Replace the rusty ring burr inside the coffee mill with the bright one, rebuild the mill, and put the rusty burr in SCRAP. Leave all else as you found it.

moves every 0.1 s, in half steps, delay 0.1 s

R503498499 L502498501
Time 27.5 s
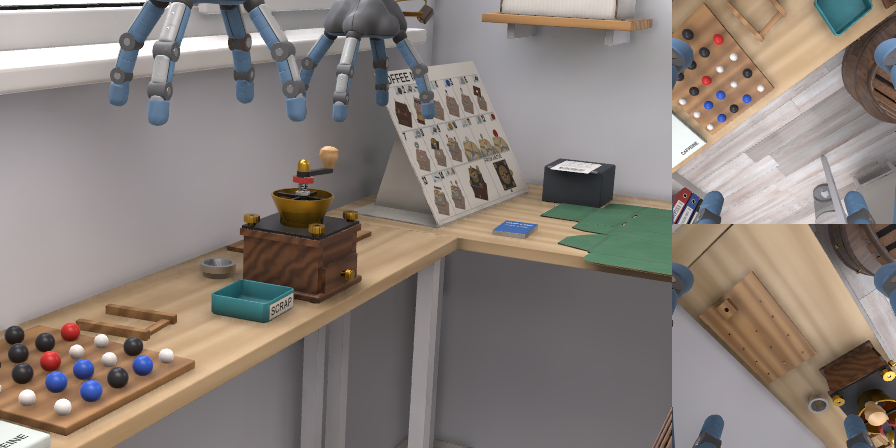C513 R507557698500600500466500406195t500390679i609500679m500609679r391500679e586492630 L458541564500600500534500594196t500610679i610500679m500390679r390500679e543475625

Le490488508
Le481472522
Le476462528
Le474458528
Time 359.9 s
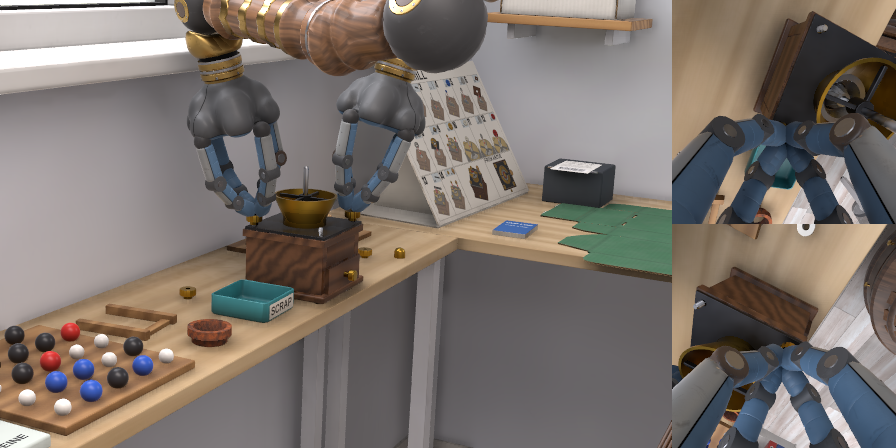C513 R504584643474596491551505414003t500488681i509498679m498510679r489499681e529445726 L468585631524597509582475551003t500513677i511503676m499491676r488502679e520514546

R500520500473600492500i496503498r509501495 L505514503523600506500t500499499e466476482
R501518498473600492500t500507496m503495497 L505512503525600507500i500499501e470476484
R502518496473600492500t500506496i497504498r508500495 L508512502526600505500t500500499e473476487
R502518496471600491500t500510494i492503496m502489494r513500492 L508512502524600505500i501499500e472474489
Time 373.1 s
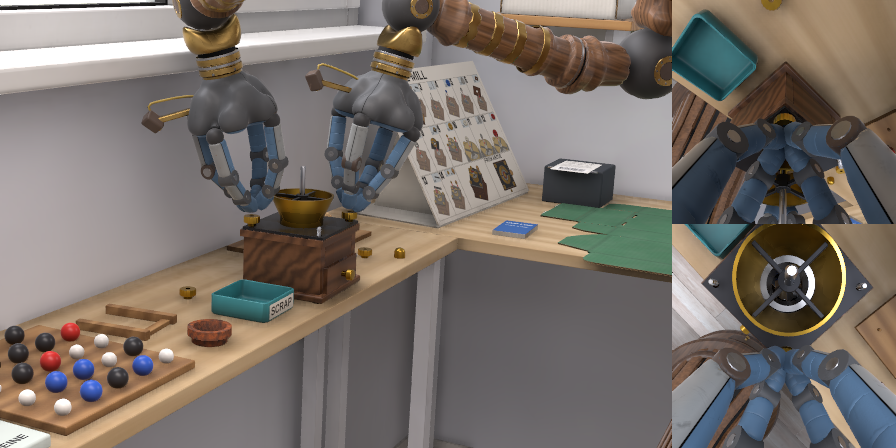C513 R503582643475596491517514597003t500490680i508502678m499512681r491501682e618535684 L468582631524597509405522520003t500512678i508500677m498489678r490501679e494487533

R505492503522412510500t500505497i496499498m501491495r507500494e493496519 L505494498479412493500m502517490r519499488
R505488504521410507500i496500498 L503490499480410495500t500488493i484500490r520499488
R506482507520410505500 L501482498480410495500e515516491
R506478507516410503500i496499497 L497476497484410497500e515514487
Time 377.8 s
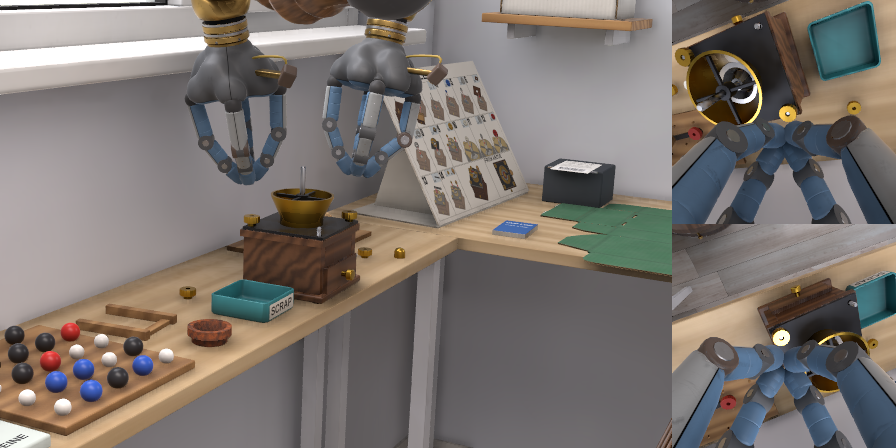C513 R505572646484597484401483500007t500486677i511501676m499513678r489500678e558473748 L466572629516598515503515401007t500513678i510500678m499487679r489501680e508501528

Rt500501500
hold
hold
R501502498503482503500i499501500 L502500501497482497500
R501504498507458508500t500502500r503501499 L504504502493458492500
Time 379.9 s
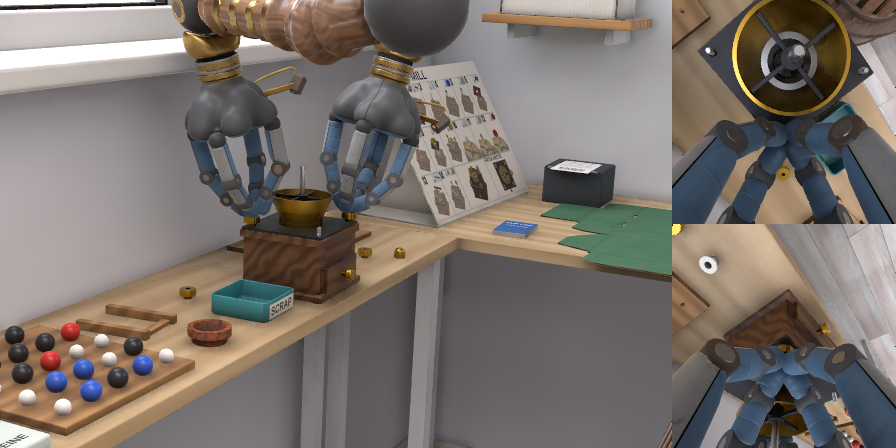C513 R503585644475596491447478418004t500488677i508501675m499512678r490500677e543464737 L467585630524597508581485443006t500515679i510502678m499490677r491504677e513509542

R500508496471600491500t500511495m501481489r517500490e586604524 L506518505525598507500r503494499e474476490
R500510496473598492500i487500493m501481489e589604513 L508518506525600507500e477478492
R500510496473598492500e590604500 L509516504526600505500r502495500e477478492
R500512496471600491500t500511494m501480489r518500490e593602490 L508516502526598505500t500498499e478478494
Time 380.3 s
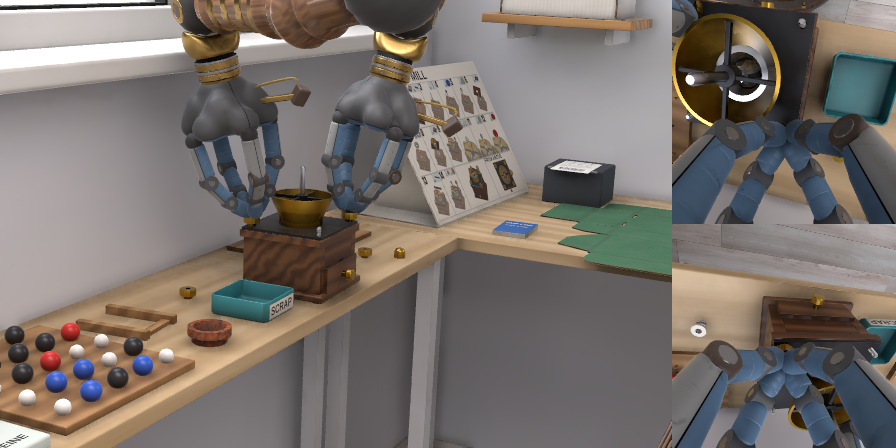C513 R503585645475596491405474481004t500488678i508501676m499512679r491500677e561485741 L467585631524597508520503402007t500515678i510501678m499488677r492502677e507503539

R498512495471600491500e592600478 L508516502525598507500r501495500e478478494
R499512493473598492500t500512494i486499492e590596467 L510514502525598507500t500498498e480478495
R499512493473596492500e589592455 L508512502525598507500t500495497i494500497m500506497r503495499e481480498
R498514490472594494500e586586447 L507512503525596507500t500494497i493500497m500507497r503496500e483480499
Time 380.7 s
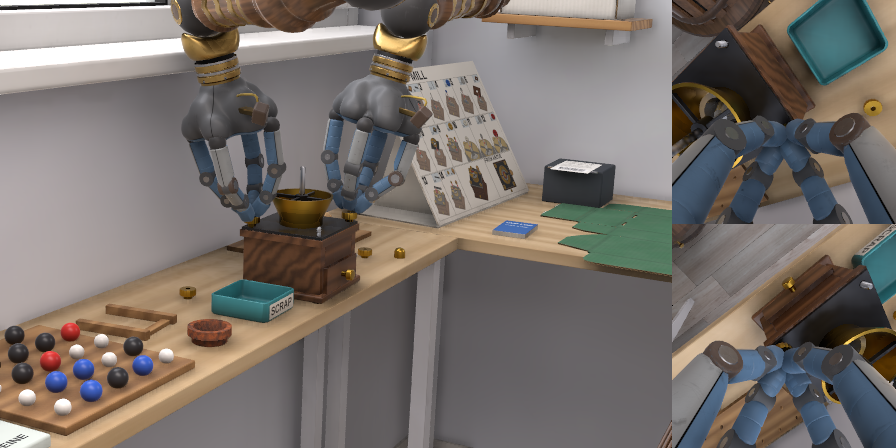C513 R504585645476597491413482546004t500488679i508500677m499512679r491500677e580505735 L467585631524597508457518412009t500516678i511501678m499487678r494502675e502498537

R498514490472594494500e584580438 L507512503525594507500t500493498i493500497e482480501
R495512491475590493500e576574432 L505512503525594507500m500508497r503497500e482480501
R495512491478576494500t500511494i487499492m500480488r516498491e561558436 L505512503525594507500r504497499e484480501
R496508489484560497500t500511494i486499491m500478487r518498490e545544446 L508508502523588506500t500493497i492500496
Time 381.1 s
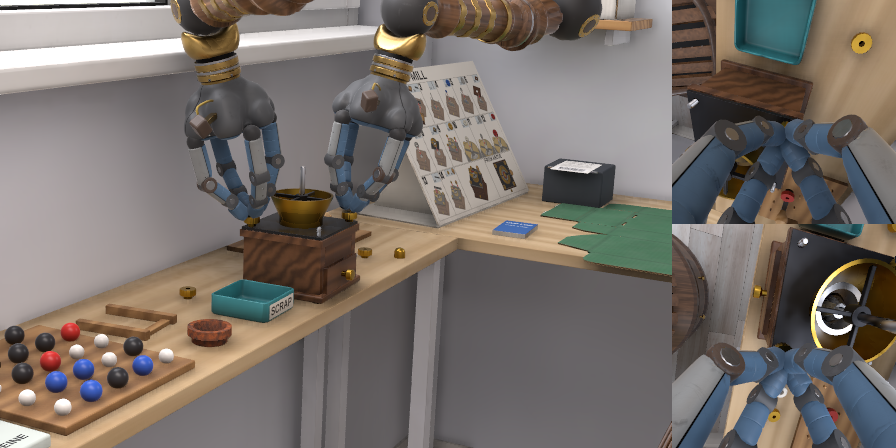C513 R503585645475596490463500593003t500489678i509501677m500512680r492502677e596519723 L467585631524597508407526473007t500515679i511499679m498488679r493502677e498492535

R498494495492536498500t500510494i487499492m500480488r516498491 L508496502515556505500
R500482496497508501500t500511493i486499491m500479487r517499490 L507482503505516503500t500493497
R503476499505468503500m500478487 L506476501494466499500t500492496i491501495m501510495r507498496
R505478504514434504500e448448560 L503476497484426497500t500491496i491500495m501511494r508499496
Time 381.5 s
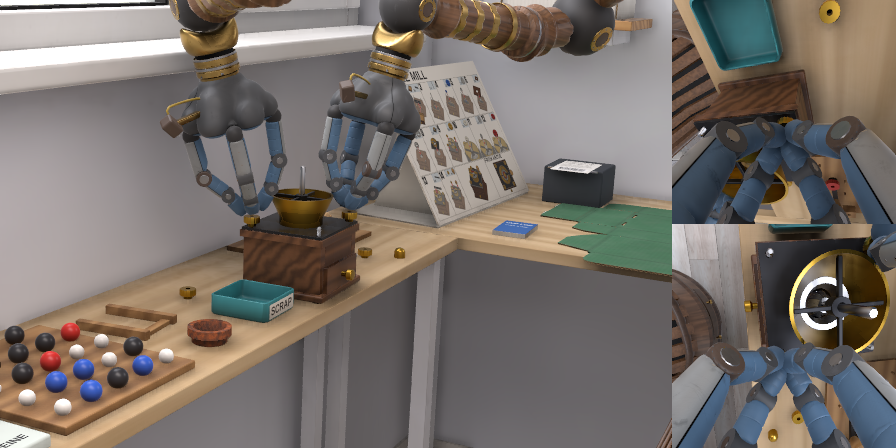C513 R503582644476597490455498589003t500489678i509501677m500512680r491500678e597520722 L468582631523597510409525469007t500514679i510500678m499487679r493501678e497491533

R506476507515422505500e436434572 L502476496484412497500i490500494m501512493r509499495
R507472508512420503500e434428566 L499472493486410498500t500490495i489500494m501513493r511499494
R507470508511418501500e435424560 L499470493486408496500t500490494i488500493m501515492r512499493
R506468507511416501500t500510494i488499493m500482489r515500491e435422554 L497470492487406494500t500489493i486500492m501516491r513500492
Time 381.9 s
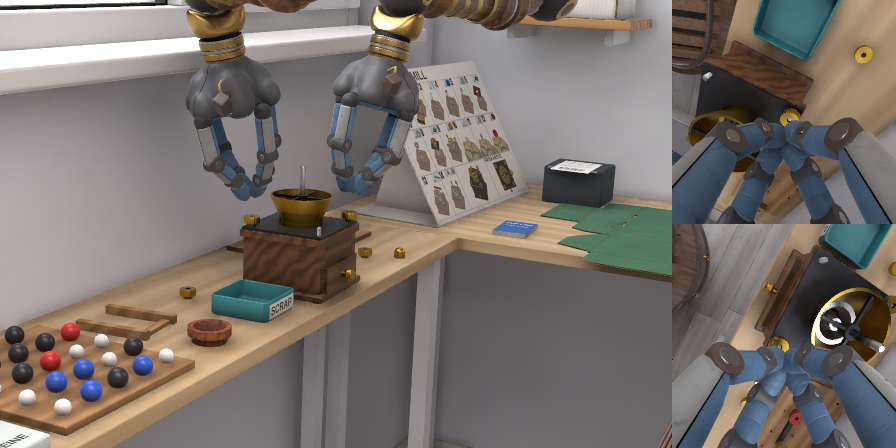C513 R504577645480597487415489552003t500489678i509501677m500512680r491500678e583505737 L467576630519597513445521419006t500513679i509500678m499487679r493500678e503496529

R505474504509416504500t500503498i498499498m501492495r505499497e437422546 L498476495488406492500t500488493m501517490r514500491
R505482504508422506500t500502498i500499499m501494496r503499498e443426538 L499484497487412490500t500493497i493500497m501510495r507500497
R505490504507450503500t500502498i499499499r503499498 L501492498493444492500t500497498i497501498m501505497r502499499
R501496503502482501500t500503498 L503498499496480498500
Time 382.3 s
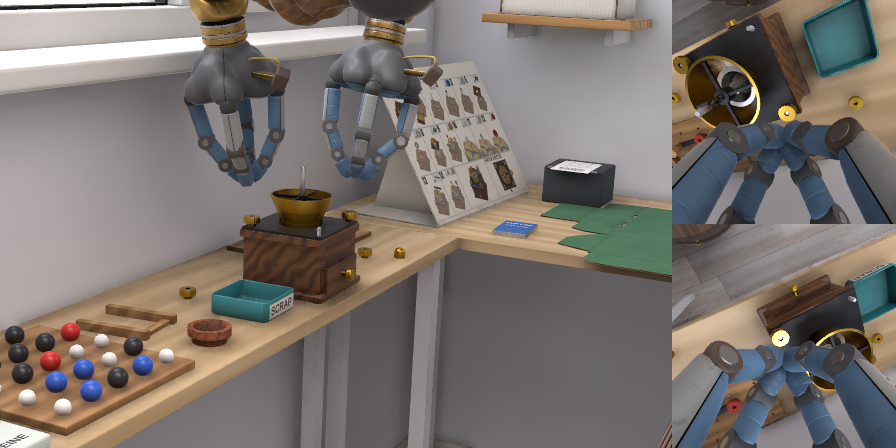C513 R505573646484598484401484500006t500487679i510500677m500512680r490500678e571490744 L466572629516597516503516401007t500514680i509500679m499487680r493501678e509502528

R502498501i498499499 L503498499m502505497r503498498
Lr503498498
L502500501500498500500
R501504498502500501500 L504504502495480496500t500496498i495500498
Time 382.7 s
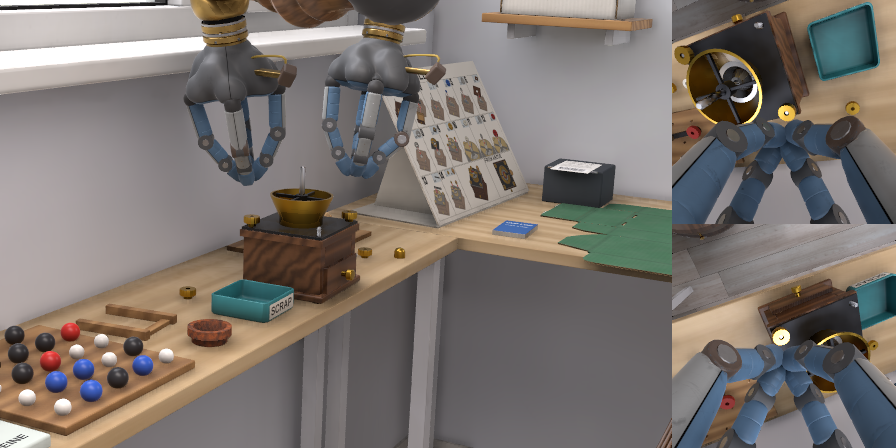C513 R505572646485597484401484499006t500487679i510500677m500512680r490499678e571490745 L466572629516598516505515401008t500514679i510500678m500486680r492500678e509502528

R499510497503500503500 L504508502491456491500
R502512496t500503498 L505512503489446490500
R502512496502500505500m501494497 L505514503487442490500e509514524
R498522495503502508500 L506524505481428484500e506516534
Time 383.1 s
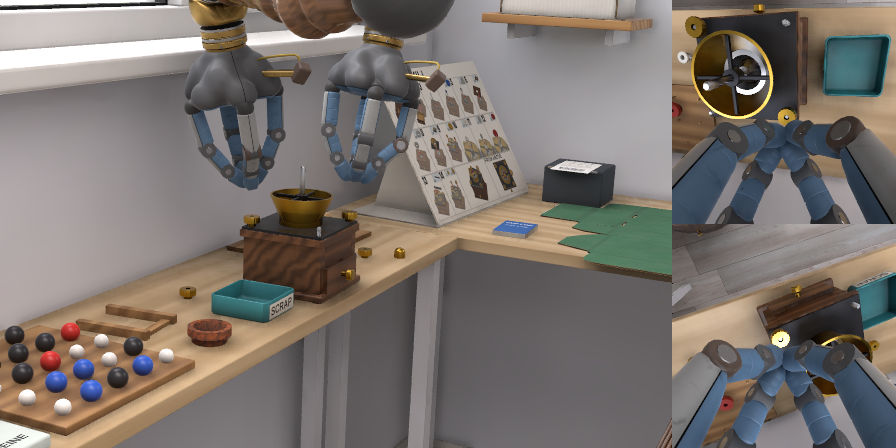C513 R504576645481597486402481498006t500486679i510499677m500512680r490499678e571491743 L467576629518597513550503413009t500514679i509500679m500486680r492500678e512506532

R497534492505504509500 L507534508476412480500e509522548
R496534494507504510500 L507534508473406481500e515524549
R498526495505502509500 L504526506472404485500t500497498r503499499e515520544
R502522496504502506500 L506526505478424490500e514516533
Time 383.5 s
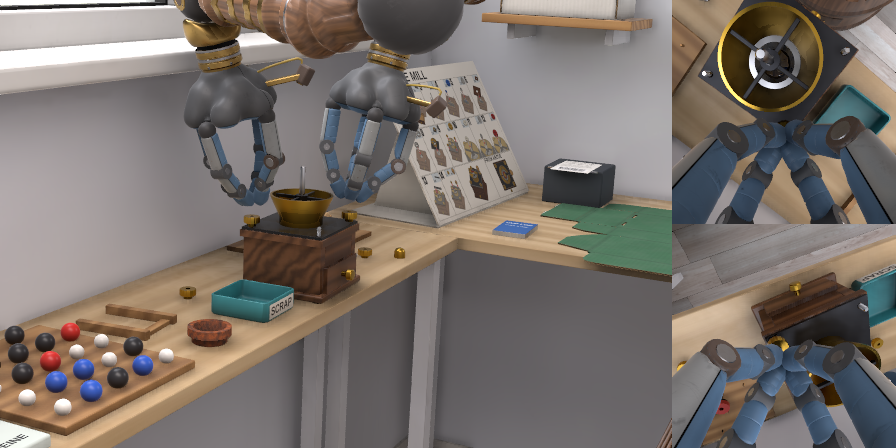C513 R503582644476596489403476500007t500486679i510499677m501512680r490499678e572495740 L468582631524597509590481461009t500514679i509500679m500486680r492500678e515511542

R503526499 L506530501490466498500
R503522499 L503524499503516503500r502499498
R500512500 L505520498515564505500m500503499
Rt500506497i493499496m500489493r508499495 L506518501523590506500m499502499e474480490
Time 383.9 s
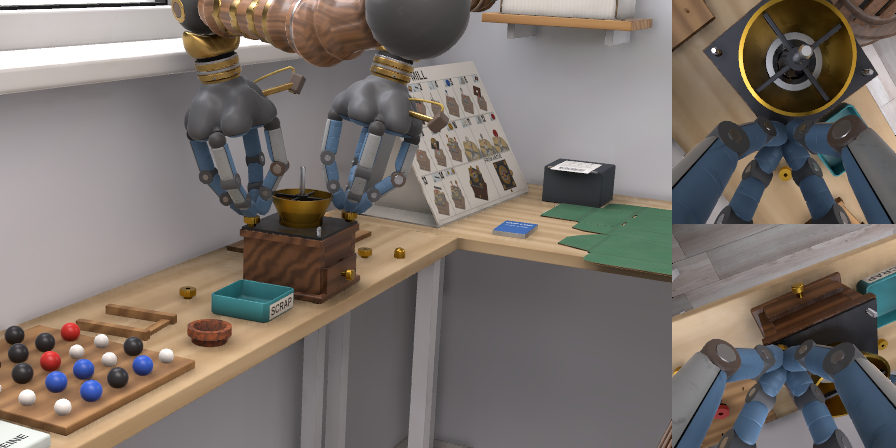C513 R503585644474596490403474500006t500487678i511500677m501513680r491500678e573497739 L467585631524597509588483455007t500515680i510502679m502489677r492502677e515511543

Rt500507497i492499496m500487493r509499495 L506518501523598506500i496498497r502498499e473476487
Rt500508496i491500495m500486492r511499494 L504516500523598506500e474476490
Rt500509496i490500495m500485492r512499494 L506516501523596506500i496499498m498501500e476478491
Rt500509496i489500494m500483491r513499493 L508516502524596509500r501497500e477478492
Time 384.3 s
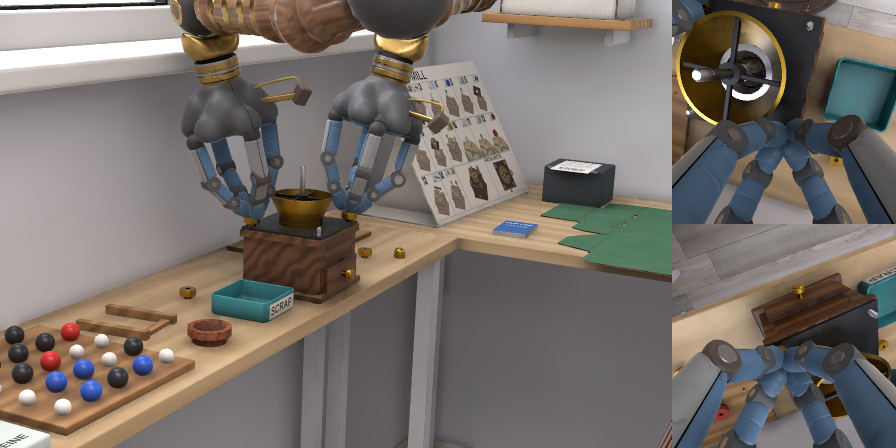C513 R503585644475596491403475500005t500488678i510500677m501512680r491501677e572497739 L467585631524597509527502404007t500516680i510502678m501489677r493502676e509505539

Rt500511495i487500493m499482490r515499492 L508514502524598509500i497499498m499500500e478478494
Ri486500492m499480489r516499491 L507514503523598506500t500496497e478478496
Rt500512493i485500491m499479487r517499490 L507514503523596506500t500492495i490499494m499507496r505497497e477478498
L507512503525596507500t500492496i491499495m499507497r504497499e479478497
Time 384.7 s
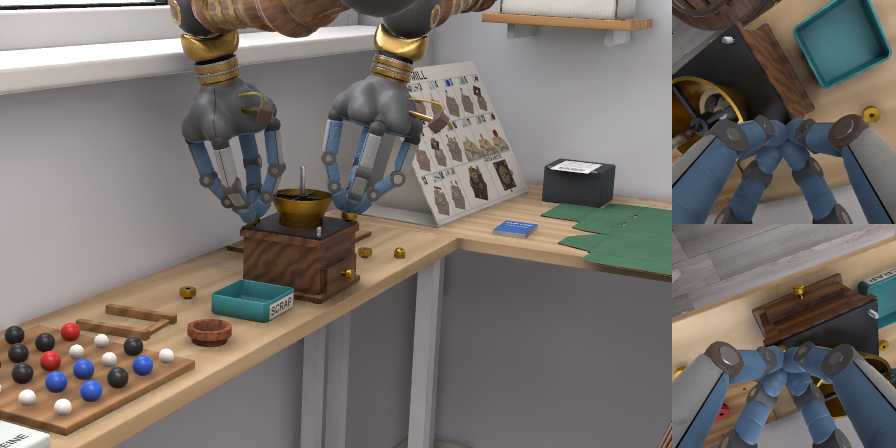C513 R503585644475596491403475500004t500488678i509500677m501512680r492501678e572497739 L468586631524597508456518412008t500516679i511502678m501488677r495502675e503499537

L507512503525596507500i492499496m499506498r503497500e482478496
R498510499 L507508503525596507500m499507498e481478498
R498506499 L506506505525594507500t500492497e483480499
R498496499 L509496504517566506500e488484497
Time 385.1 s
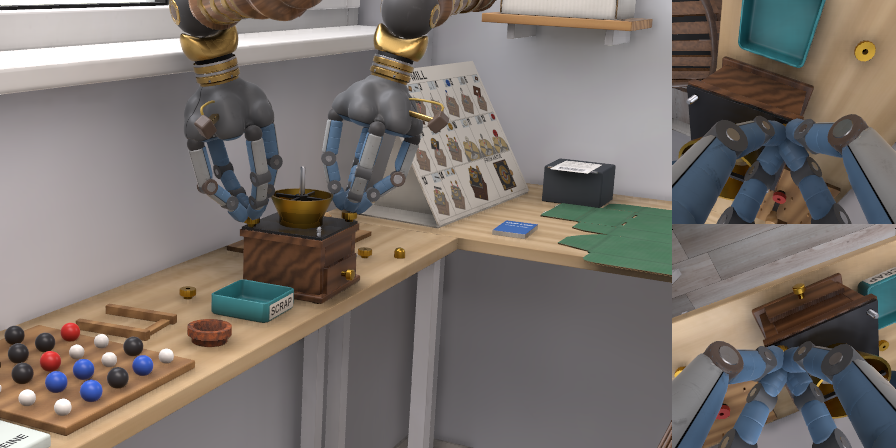C513 R503585644475596491403475500004t500488678i509500677m501512680r492500678e572497739 L467585631524597508411526463007t500515680i512500680m498488679r494502676e499494536

R498484499 L510482502507526503500t500491496i489501494m502508495r505498498
R499476502498500499500 L508474502497476501500t500490495i488500493m502510494r507498496
R503472503497498497500t500513493m499480488 L503474497487434499500t500491496i491500495m501510495r506499497
R509472504495498496500 L501474494486416498500t500491496i490500495m501512494r507499497
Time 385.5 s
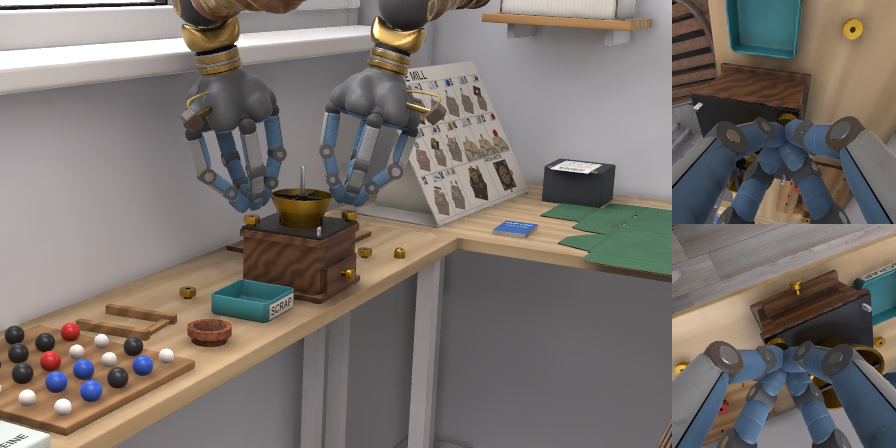C513 R503580645477597489403477500004t500488678i509500677m501511680r492500678e572495740 L467580631522597510425524439008t500514680i510500679m499487680r494501677e500495533

R508468506494498493500e494478517 L498470490486412496500t500490495i489500494m501513493r508499496e522518481
R507468508493498490500 L497466492488410497500i488500493m501514492r509499495e523518484
R506472507493498490500 L496470494487406494500t500489494i486500492m501516491r510499494e528524493
R504476506497498492500t500511494i487500492m499481489r515500491 L500478496488406492500t500488493i485501491m501517490r512500493e530530501
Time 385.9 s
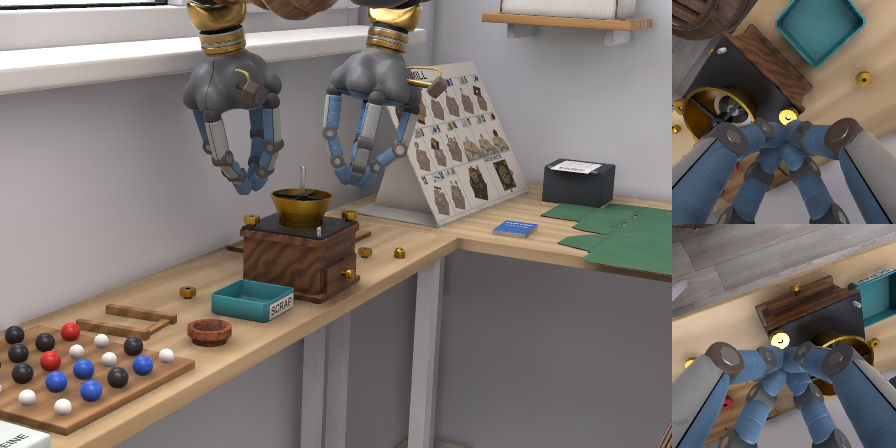C513 R505574646482597485402482499003t500488679i509500677m501511680r492500678e572491744 L466574629517597515476519405007t500514680i510499679m499487680r494500677e507500529

R503486503498498495500t500504498i496500498m500491495r506499497 L501486498492438494500t500492496i491501495m501511494r506500497
Rt500502498i499499499m500494496r503499498 L501496498497476497500t500496498i496501498m501506497r501499500
Rt500502498 L503500499498496499500t500496497r501498499
R503498499r503499498 Lm502506497
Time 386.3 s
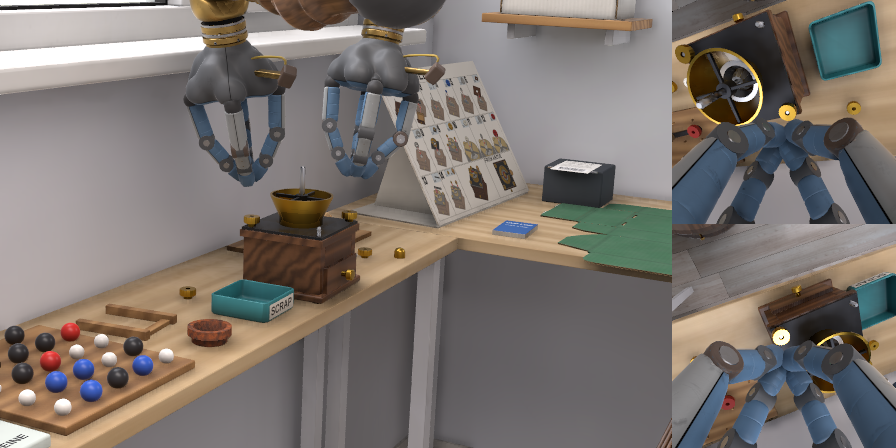C513 R505572646485598484401485499006t500487679i510499678m501512680r491500678e571490745 L466573629516597516505515401009t500514680i510500679m499486680r494500678e510503529

R504500502m500494497 L500500500
R504514520504488500500t500501499i501500500m500497498r500499499 L490518493497494503500t500498498i499500498m502503497r498498500
R509532542510474498500t500494500i508500501m501505499r492499500 L474542484491484505500t500505499i507500499m501495498r490499501
R512546560511470496500t500489500i513500501m500512499r485499500 L462560478489478506500t500511499i513500500m501489499r483499502
